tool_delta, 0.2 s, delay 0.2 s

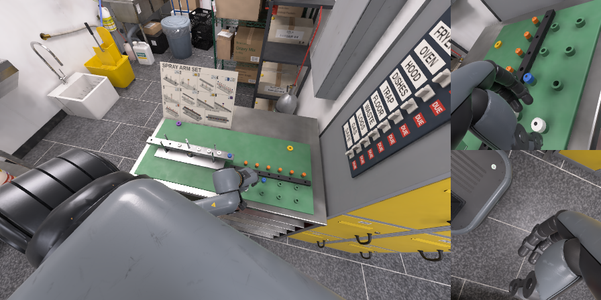R 272 917 -272, -40 63 -67, 31 78 54, 32, tips 17 23 124, 26 71 125, 6 71 124, -15 71 121. L 91 669 245, -1 100 0, -80 0 -60, 39, tips 16 -19 123, 26 -74 124, 6 -75 124, -13 -40 66. Base. Head 31 57. Camera 1618, 0 84 54, 100 0 0

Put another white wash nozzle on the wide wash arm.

R500500500500500500499t500500500i500500499m500499500r500500500 L498499522500500500478t500488500i499512500m500513500r500500500 B500500500
